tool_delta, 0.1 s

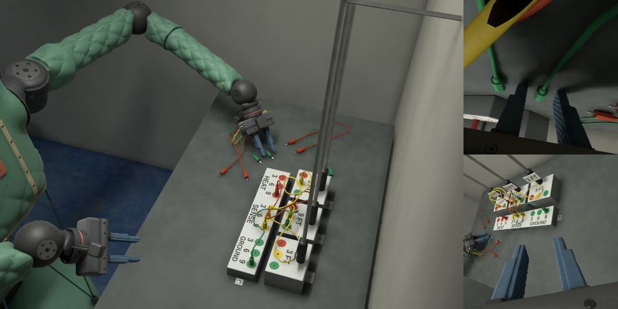R -197 942 721, 74 56 38, 7 50 -87, 30. L 137 1233 1360, 39 71 -59, 84 0 55, 31. Base. Camera 1249, 1 68 74, 100 -1 0

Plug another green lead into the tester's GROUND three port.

R500500500 L500500500500500500469 B500500500
